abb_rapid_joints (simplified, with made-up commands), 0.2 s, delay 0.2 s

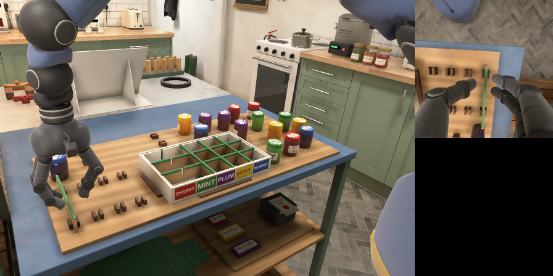R joints -50 138 23 113 -46 13 117, 689 -415 100, 0 0 -100, 85 52 0, 30, tips 0 -27 177, 15 26 178, -15 26 178. Torso joints 712. Base. Camera 424 172 525, -5 -90 -43, -100 3 5
MoveAbsJ [-50.2,137.6,22.6,112.7,-45.6,13.0,116.8], v10, fine, tool0;
g_MoveTo 30.2;
Set_thumb [0.0,-26.8,176.6];
Set_index [15.2,25.7,178.1];
Set_middle [-15.2,26.0,178.4];
Set_torso [711.9];
Set_base [0.0,0.0,0.0];

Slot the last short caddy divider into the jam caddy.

MoveAbsJ [-51.2,136.7,24.6,112.2,-46.9,12.4,116.5], v40, fine, tool0;
Set_thumb [0.0,-26.4,176.8];
Set_index [15.2,25.7,178.0];
Set_middle [-15.2,25.9,178.5];
Set_torso [710.7];
